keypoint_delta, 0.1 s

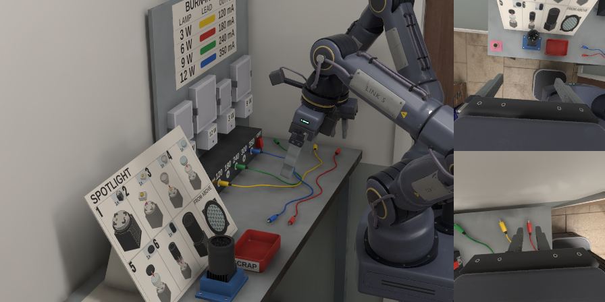R 322 857 2139, 10 97 24, 92 0 -40, 25. L 123 585 1330, -27 96 12, 40 0 92, 110. Base. Camera 926, -1 39 92, 100 2 0

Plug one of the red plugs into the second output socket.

R500502499499501500499501501 L500500500 B500500500
